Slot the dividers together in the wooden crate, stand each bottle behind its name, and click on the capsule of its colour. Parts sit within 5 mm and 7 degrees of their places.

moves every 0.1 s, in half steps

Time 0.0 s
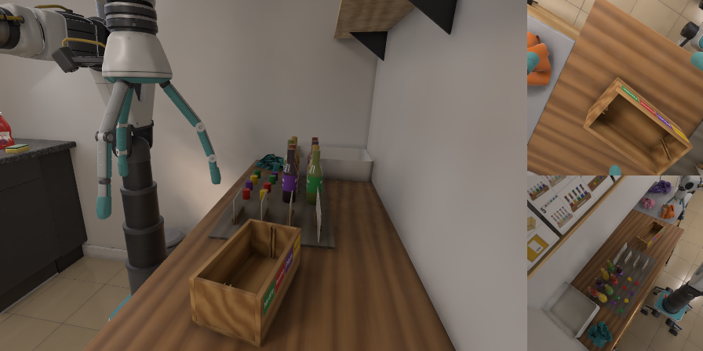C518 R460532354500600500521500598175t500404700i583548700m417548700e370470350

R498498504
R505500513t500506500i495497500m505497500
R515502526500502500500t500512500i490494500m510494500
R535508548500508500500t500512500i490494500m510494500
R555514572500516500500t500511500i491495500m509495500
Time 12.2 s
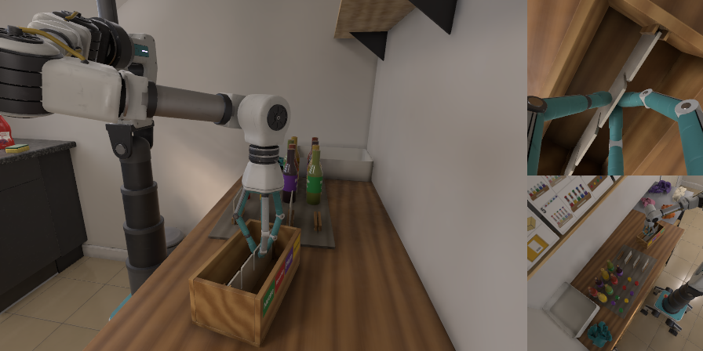C518 R501583389497600499593502463005t500489699i506505699m493505699e419493357

R500464504t500487500i513506500m487506500
R500450502t500491500
R499444506t500497500
R500450520e506480499
R502462540
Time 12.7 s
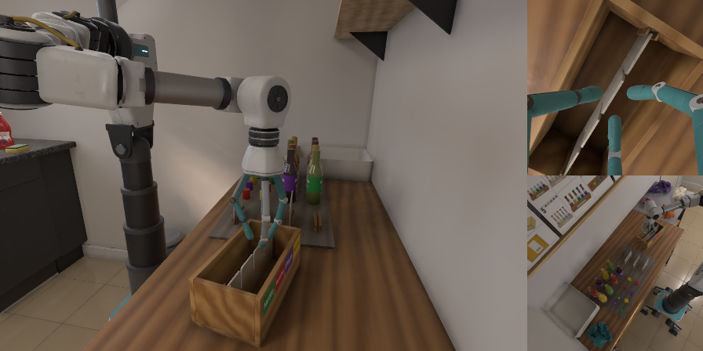C518 R501575390498600499593502463032t500477699i519511699m481511700e419490356

R503468571500496500500
R504470597500494500500
R504468615500490500500
R503468623500490500500
R503472627500488498500e559502530
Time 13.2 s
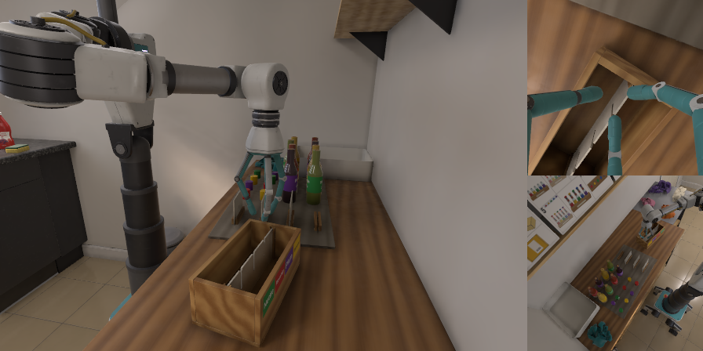C518 R503568407498600499594502466032t500478699i519511699m481511700e428490360

R503476629502488498500
R501480629502488498500
R503484629502488500500
R503486631502486500500
R503488631502486498500
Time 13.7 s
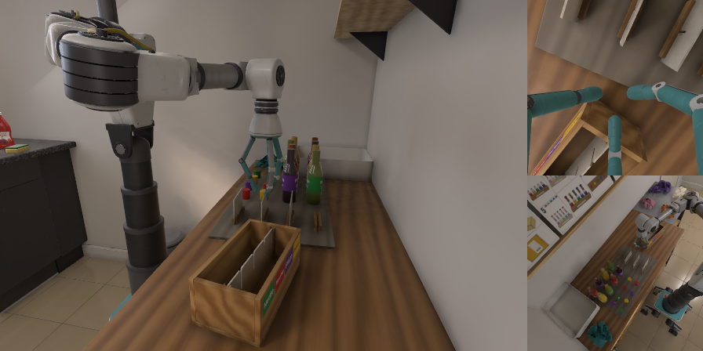C518 R504564434499600499597501475032t500478699i519511699m481511700e444492370

R503492631500488498500
R503498629500490498500e569510569
R504510621500490498500
R503522607502492498500
R500530578
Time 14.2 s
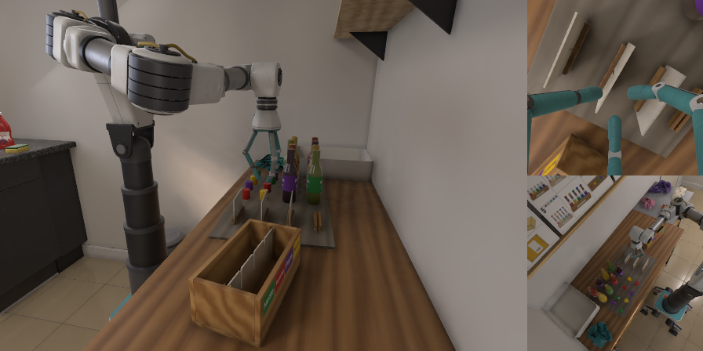C518 R505564461500600499599500484032t500478699i519511699m481511700e458495385

R499534548
R500522522
hold
R498502504
hold
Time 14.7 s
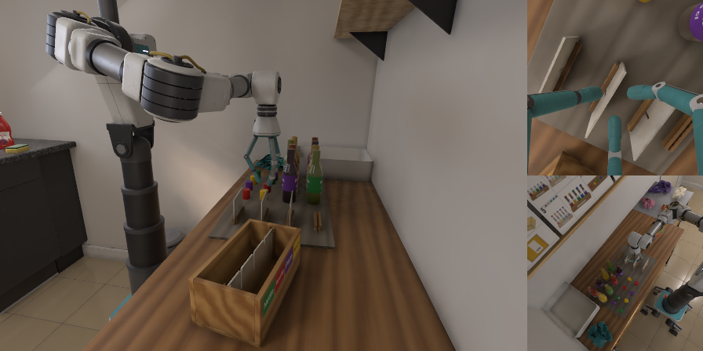C518 R505569469500600500599500485032t500478699i519511699m481511700e461499389

hold
hold
R498512502t500504500i496498500m505498500
R498526502
R498542502t500504500i496498500m504498500
R498548502t500504500i496498500m504497500
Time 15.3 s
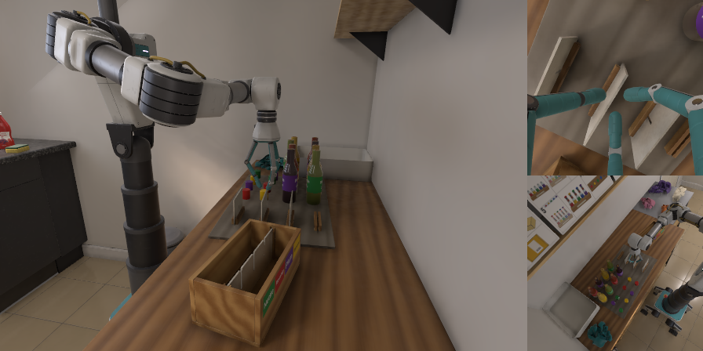C518 R505573469500600500599500485023t500482699i516509699m485509699e460501390

R498546502500498500500t500504500i496498500m504497500
R498536502t500504500i496498500m504497500
R498522502t500504500i496498500m504498500
Rt500504500i496498500m504498500
Rt500504500i496497500m505498500
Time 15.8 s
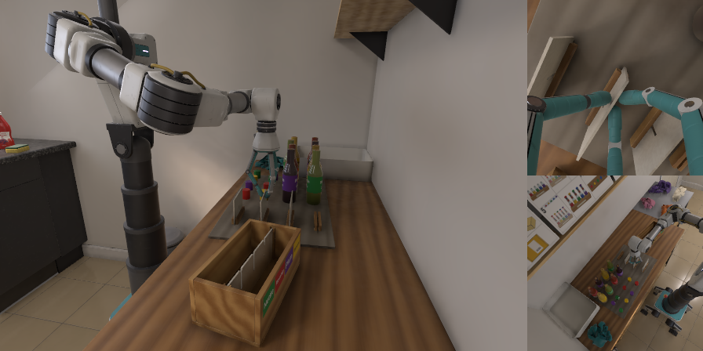C518 R505581469500600500599500486009t500489699i509506699m491505700e459504390

Rt500504500i496497500m504498500
Rt500504500i496497500m505497500
Rt500499500i495497500m500499500
Rt500504499i495497498m505496498
Rt500511496i488493494m512492494
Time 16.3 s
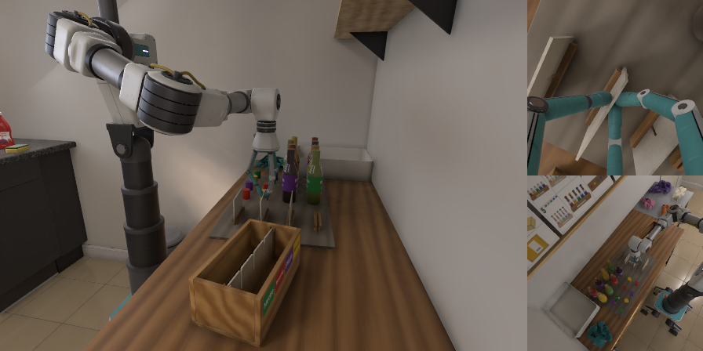C518 R505581469500600500599500486002t500490700i505503700m495503700e459504390

Rt500517493i481489490m520488490
Rt500516493i480488489m521488489
Rt500516494
Ri481488490
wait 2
R498478502
R498458502
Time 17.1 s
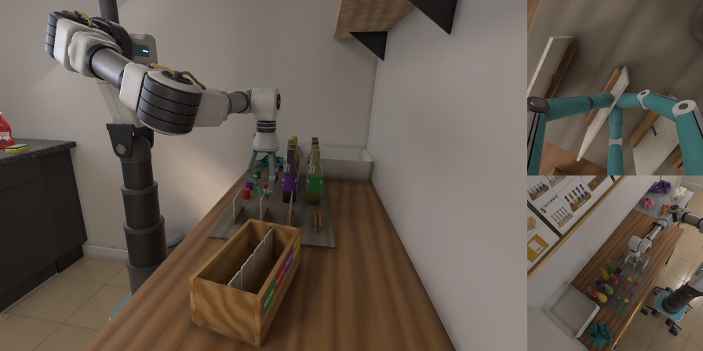C518 R505581469500600500599500486000t500492699i504503699m496503699e459504390

R499430494500496500500e506458484
R496412479498490500500
R491404449498482500500
R486410420500474500500
R481424395500466502500
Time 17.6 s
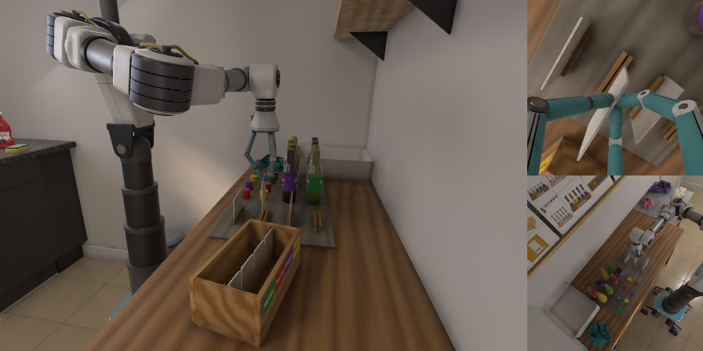C518 R504563462501600500600499495000t500492699i504503699m496503699e457494383

R478436381500460502500
R477450375500456502500
R475464371498456502500
R475474371498454500500e405464426
R473480371498454500500e402468434
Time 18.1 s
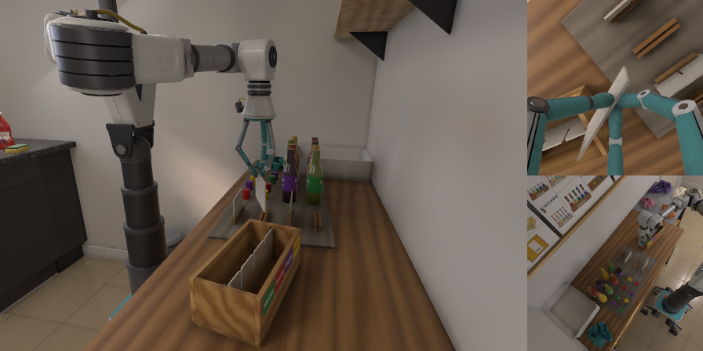C518 R500553437500600500597500523000t500492699i504503699m496503699e439486365

R473484373500452500500
R471488370500452502500
R471490368498454502500
R472490366498454500500
R472490366498456500500
